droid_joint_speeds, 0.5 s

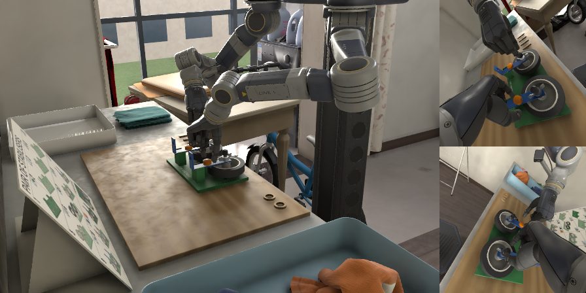R joints 55 47 -83 110 71 -75 -33, 381 -65 116, 0 3 -100, 17 98 3, 10, tips 15 29 125, 15 65 126, 7 43 68, -10 41 60, -22 40 55. L joints 48 75 -101 98 93 -50 -36, 438 85 99, 2 3 -100, -18 98 3, 19, tips 15 -24 124, 15 -72 126, 6 -43 70, -10 -40 61, -22 -40 55. Torso joints 600. Base. Camera 876 1076 555, -40 -84 -37, -90 44 -3

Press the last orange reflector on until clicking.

[0.00, 0.00, 0.00, 0.00, 0.00, 0.00, -0.01, 0.89, 0.000, 0.000, 0.000, 0.000, 0.000, 0.000, -0.002, 0.002, 0.009, 0.000, -0.003, 0.012, -0.001, -0.002, 0.007, 0.06, -0.01, -0.04, -0.01, 0.03, 0.02, -0.08, 0.80, 0.000, 0.000, 0.000, 0.000, 0.000, 0.000, 0.000, 0.002, 0.004, 0.000, 0.000, 0.005, 0.000, 0.001, 0.003, 0.002, 0.000, 0.000, 0.000]
